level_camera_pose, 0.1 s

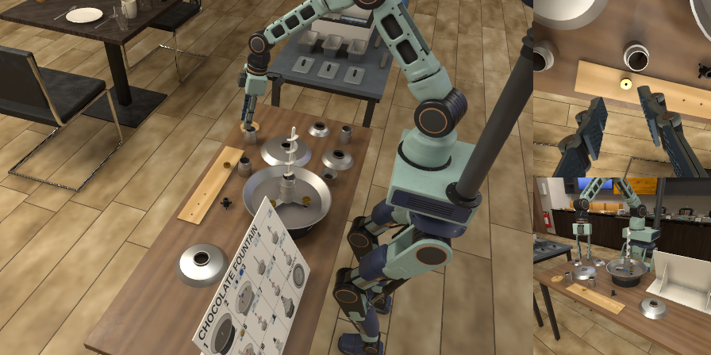R -38 849 1172, -17 98 -4, 19 -1 -98, 40. Base. Camera 1777, 3 69 72, 100 -4 0
R490712543483598496519499402040 B500500500

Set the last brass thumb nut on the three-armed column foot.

R482724542482598494530500405040
